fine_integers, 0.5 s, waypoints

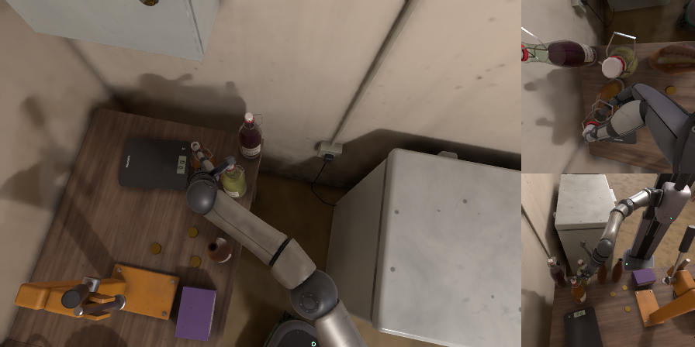R 694 -453 217, 78 -56 -29, -32 5 -95, 27, tips 12 -1 106, 16 40 99, 5 38 53, -8 35 47. Camera 416 -283 1037, 15 -24 -96, -85 -52 0
69439,-45271,21700,-11501,18848,-15111,2696,1226,-69,10565,1559,3994,9893,549,3780,5300,-833,3546,4716

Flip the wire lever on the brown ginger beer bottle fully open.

69302,-45430,20520,-11909,19229,-14823,3314,1249,992,10255,1260,7472,10540,547,3682,6204,-833,3346,5516
